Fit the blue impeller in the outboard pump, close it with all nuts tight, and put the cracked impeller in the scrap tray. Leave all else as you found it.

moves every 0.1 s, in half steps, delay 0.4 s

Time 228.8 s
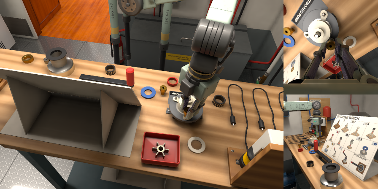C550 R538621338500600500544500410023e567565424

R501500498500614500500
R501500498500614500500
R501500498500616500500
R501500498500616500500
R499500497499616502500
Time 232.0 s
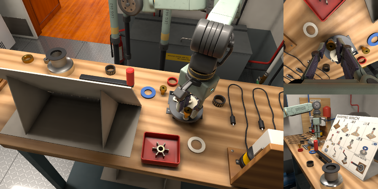C550 R539620338500600500432500573030e569577421

R520488586500498500500
R523516598
R523542598502498501500e534504602
R522556593502498501500e526496603
R520564593e522508600
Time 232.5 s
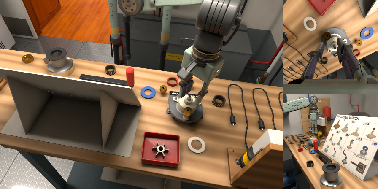C550 R541610347500600499431500573035e573573431

R517560583501498503500e520526588
R515548564
R509532543
R505514518
hold
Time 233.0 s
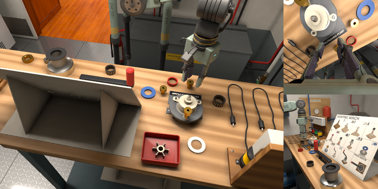C550 R547622372500600500430501571035e581576457

hold
hold
R500506500501498498500
R498514499
R498522499
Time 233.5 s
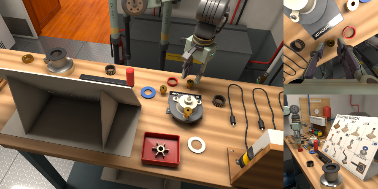C550 R549627379499600500430500571035e582578463

R498526499
R500522500
R500514500
R500506500
hold
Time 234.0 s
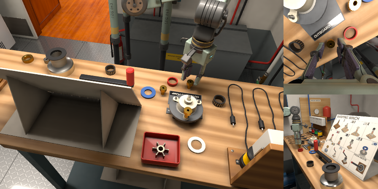C550 R549631379500600500429500570035e582580462

hold
R500500500500500500465
hold
hold
hold
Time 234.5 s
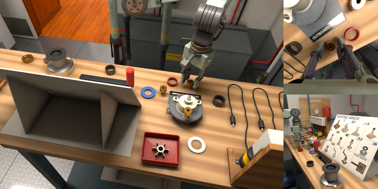C550 R549633379500600500429500570035e582581462

hold
hold
hold
hold
hold
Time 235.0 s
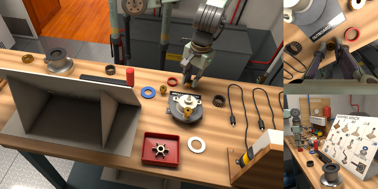C550 R549633379500600500429500570023e582581462

hold
R500490500
R501480498
R501462484
R505450466
R507442439500498500500
R509440419500496500500
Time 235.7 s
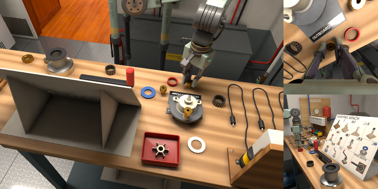C550 R549632379500600500429500570022e582580462

R507448412
R507458412500498500500
R507476433498498499500
R506488456
R503496478499498497500
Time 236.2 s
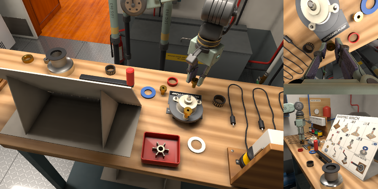C550 R550619365500600501428499569022e578573447

hold
hold
hold
hold
R500504500497502501500
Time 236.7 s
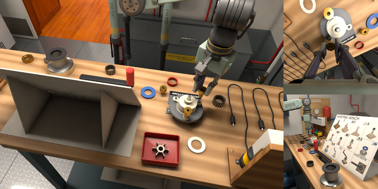C550 R551614353500600501427500568022e575571437

R500510500
R502518501
R502524501
R500524500
R500520500
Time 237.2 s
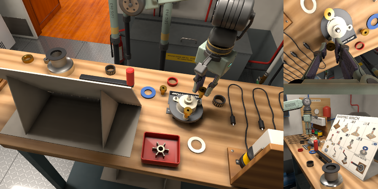C550 R551614353500600500427500568022e575571438

R500514500
R500510500500506500500
R500504500500540500500
R500504500500576500500
R500504500500596500500
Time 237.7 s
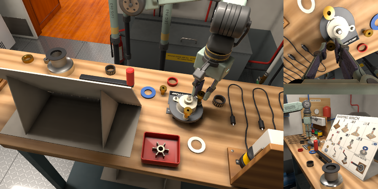C550 R551620353500600499427500569022e576574438

R502502501500604500500e503516497
R502502501500602500500e499494502
R502502501500604500500
R502502501500604500500
R500502500500602500500e500508494
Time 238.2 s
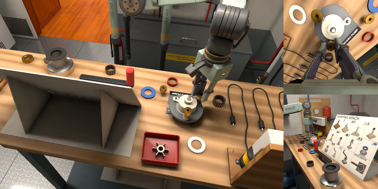C550 R551620353500600500463500593022e577577438

R500502500500602500500e497488503
R502502501500602500500
R503500499500604500500
R503500499500598500500
R501500498500580500500
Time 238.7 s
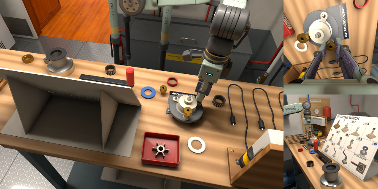C550 R551621353499600500549500587022e577578437

R501500498498560499510
R501500498498534499508
hold
R500500500
R500500500500492500500
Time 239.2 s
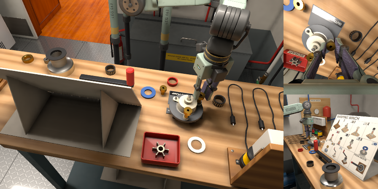C550 R551621353500600501599500517022e577580436

R500500500500458500500
R500500500500420500500
R501500503500400500500e496472507
R500500500500396500500
R500500500500394500500
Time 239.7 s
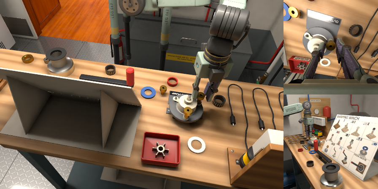C550 R551621353500600500599500511030e577580436

R498500499499396502500
R500500500500396500500
R500500500500394500500
R500500500500394500500
R500500500500394500500
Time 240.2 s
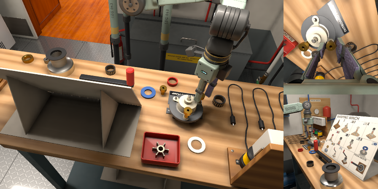C550 R551621353500600500554500584030e576574438

R502498501500394500500
R502498501500400500500e499494504
R500500500500426500500
R500502500500456500470e504508501
R500500500
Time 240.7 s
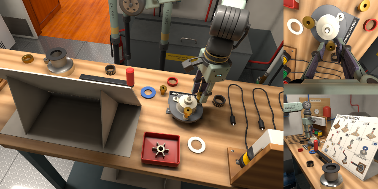C550 R551621353500600500475500597030e575569439

hold
R500500500500508500500
R500500500500520500500
R500500500500556500500
R500500500500592500500
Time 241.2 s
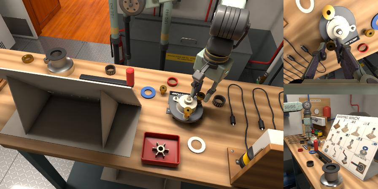C550 R551621353500600500427500569023e575568440

R500500500499614502500
R500500500499618502500
R500500500500620500500
R500500500500618500500
R500500500500620500500e503516497
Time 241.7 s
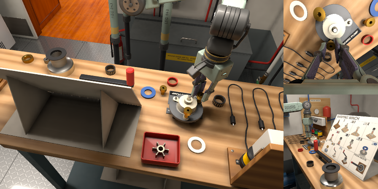C550 R551621353500600500465500594022e576573439

R500500500500620500500e498494499
R500500500500620500500
R500500500500614500500
R500500500500590500500
R500500500500562500510
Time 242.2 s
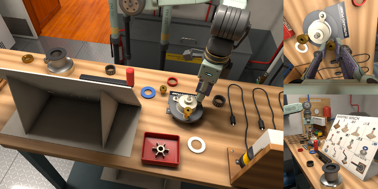C550 R551621353500600500564500577022e577577437

R500500500500534500508
hold
hold
R499500502500492500500
R499500502500458500500
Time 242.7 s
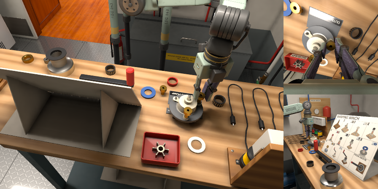C550 R551621353500600501600500509026e577580436

R500500500500420500500e497478510
R500500500500400500500
R501500498500396500500
R500500500500394500500
R500500500500394500500
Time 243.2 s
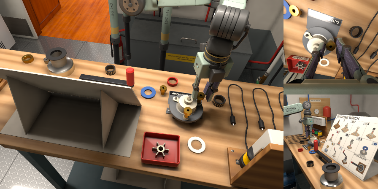C550 R551621353500600501597500525030e577578437

R500500500500396500500
R500500500498394499500
R500500500500394500500
R500500500500396500500
R501498498500396500500e499492504
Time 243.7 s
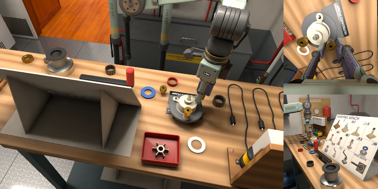C550 R551621353500600501539500592030e576572439

R500500500500400500500
R500500500500426500500e501500503
R502500501500456500500
R500500500
R500500500500494500500
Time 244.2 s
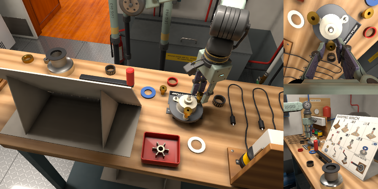C550 R551621353500600500449500586030e575568440

hold
hold
R500500500500502500470
R500500500500504500500
R500500500500508500500
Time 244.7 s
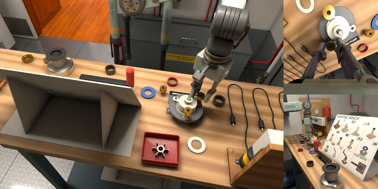C550 R551621353500600500427500569030e575567440

R500500500500518500500
R500500500500554500500
R500500500500592500500
R500500500500612500500
R500500500500618500500
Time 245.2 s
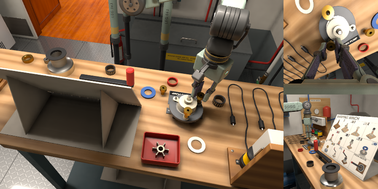C550 R551621353500600500430500571023e575568440

R500500500499618502500
R500500500499618502500
R500500500500616500500
R500500500500618500500e500502500
R500500500500618500500e497488503
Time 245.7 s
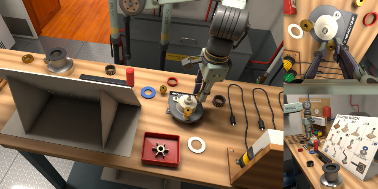C550 R551621353500600500518500598022e577575438

R502500501500614500500
R502500501500594500500
R502500501500564500510
R502500501500534500508
hold
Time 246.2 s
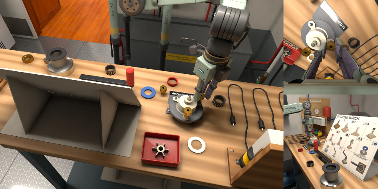C550 R551621353500600501593500536022e577577437

hold
R498500499498494499500
R498500499498460499500
R500500500500420500500
R500500500500398500500
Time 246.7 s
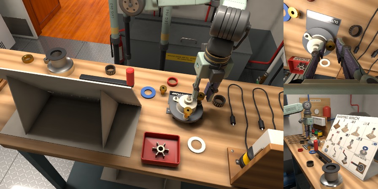C550 R551621353500600501600500508031e577579437

R500500500500394500500
R500498500500394500500
R502498501500394500500
R500500500499394502500e493470508
R500500500499394502500
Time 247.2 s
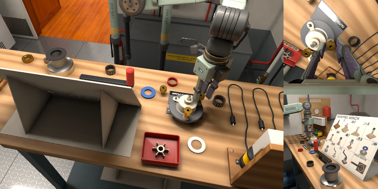C550 R551621353500600500582500558030e577576438

R500500500500392500500
R500500500500396500500e497490503
R500500500500396500500e501502503
R500500500500400500500
R500500500500426500500
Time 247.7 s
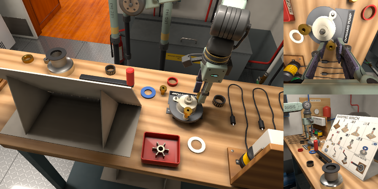C550 R551621353500600500492500600030e575568440

R500500500500456500470
R500498500500482500500
R500500500500496500500
R500500500500506500500
R500500500500520500500
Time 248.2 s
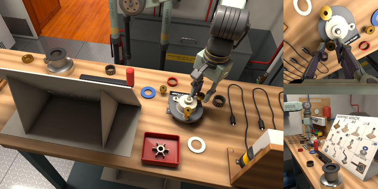C550 R551621353500600500429500570030e574566440

R500500500500556500500
R500500500500592500500
R500500500500612500500
R499500502500618500500
R499500502500618500500
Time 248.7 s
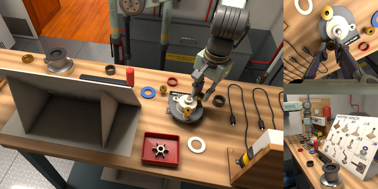C550 R551621353500600500441500580023e574567440

R500500500500618500500
R500500500500620500500
R502500501500616500500
R502500501500618500500e499498497
R502500501500614500500e499492504
